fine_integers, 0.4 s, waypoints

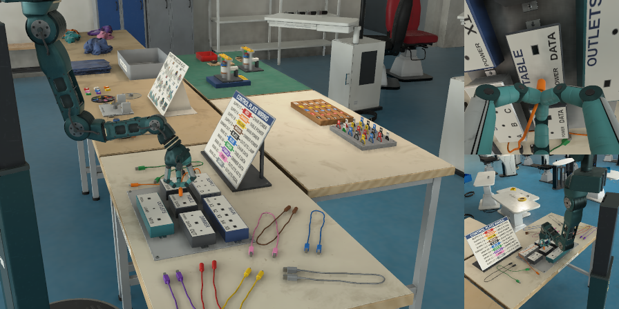R 399 -264 903, 5 0 -100, -54 84 -2, 0, tips 0 -9 136, 5 3 135, -8 4 136. Base. Camera -503 -1805 1744, 55 75 -37, 81 -59 0
39886,-26418,90339,-8814,29701,-187,0,0,-889,13620,483,279,13496,-774,447,13600,0,0,0

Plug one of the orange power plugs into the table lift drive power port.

39801,-26484,91763,-8506,28655,-853,0,0,-291,13261,87,81,13127,25,-52,13145,1,0,0
